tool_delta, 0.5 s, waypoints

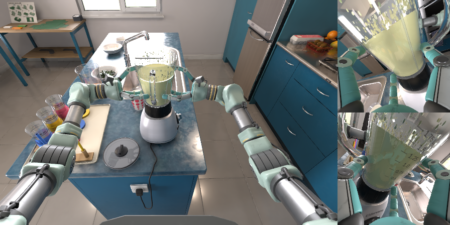R 7 376 553, -97 -1 24, 24 1 97, 115, tips 0 -71 147, 59 43 145, -45 27 147. L -102 376 555, 98 -1 20, 20 -1 -98, 116, tips 0 72 147, 59 -43 145, -46 -27 147. Base. Head 0 43. Camera 643, 0 69 73, 100 0 0

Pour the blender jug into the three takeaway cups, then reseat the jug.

R561490505502499499483t500504501i492487503m502498500 L560510510498499501483t500496501i491514503m502502500
